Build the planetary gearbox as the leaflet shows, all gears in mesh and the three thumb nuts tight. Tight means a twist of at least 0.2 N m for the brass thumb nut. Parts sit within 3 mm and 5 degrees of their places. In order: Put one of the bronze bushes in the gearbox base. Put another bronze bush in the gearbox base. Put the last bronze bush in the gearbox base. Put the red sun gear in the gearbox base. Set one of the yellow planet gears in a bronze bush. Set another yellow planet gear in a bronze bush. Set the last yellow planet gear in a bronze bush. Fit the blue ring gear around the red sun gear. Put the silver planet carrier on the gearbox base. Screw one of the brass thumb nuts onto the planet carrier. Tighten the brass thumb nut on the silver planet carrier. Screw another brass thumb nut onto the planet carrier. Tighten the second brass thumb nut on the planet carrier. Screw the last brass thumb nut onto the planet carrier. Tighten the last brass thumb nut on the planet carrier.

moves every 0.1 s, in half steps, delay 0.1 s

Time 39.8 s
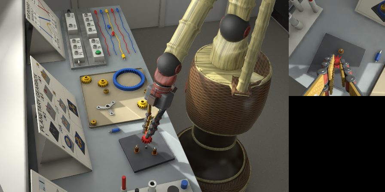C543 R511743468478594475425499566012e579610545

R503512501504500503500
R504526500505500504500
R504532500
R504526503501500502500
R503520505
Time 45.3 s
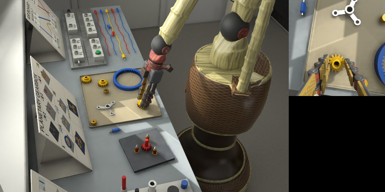C543 R507761531476596489458500591038e578609564

hold
hold
hold
hold
hold
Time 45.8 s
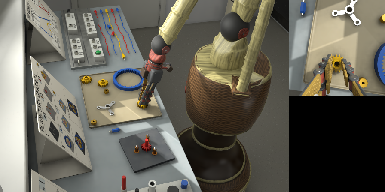C543 R507761531476596489458500591022e578609564

hold
hold
hold
hold
R503468501
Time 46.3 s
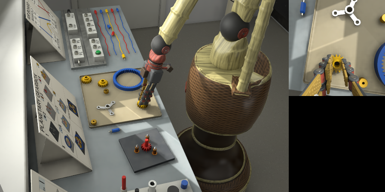C543 R507761531476597489458500591021e578609564

R504438498
R501414484500496500500
R499414464500494500500
R493432431500492500500
R491460405500492500500
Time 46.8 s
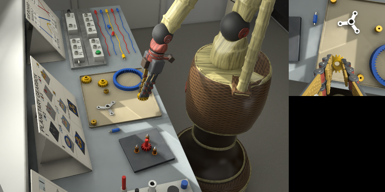C543 R507743523476596488455500589021e587602566

R490482392499492498500
R493492388497492499500
R493496388498492501500
R494496390498492501500
R494496390497492499500
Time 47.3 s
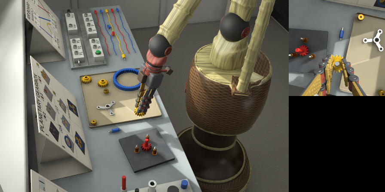C543 R504741494477597488449499586021e579605553

R491496389496492500500
R491498394496494500500
R494502404498494501500
R496508423498494501500
R499514446
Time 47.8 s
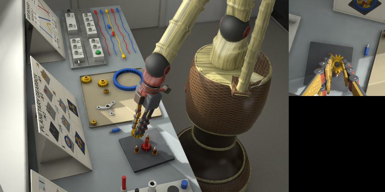C543 R501743466478597487444499583021e572612538

R499508473
R503500492498498501500
hold
hold
R501508502498500501500
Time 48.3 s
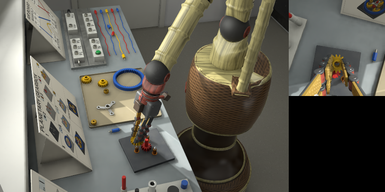C543 R501744463478597486443500582021e571613536

R502522499
R503530501
R503528501
R502522504
R502516504
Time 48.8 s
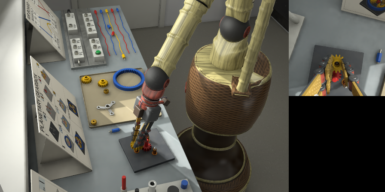C543 R501752463478596485443500582021e569616533

R504512503
R504514503
R501514502
R501514502
R503514501
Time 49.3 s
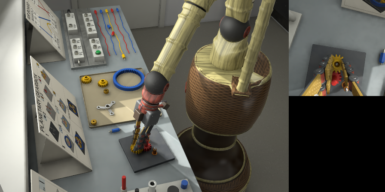C543 R501756463478596485443500582021e567619532

R504510503
R504504503
hold
hold
R501498502500498500511
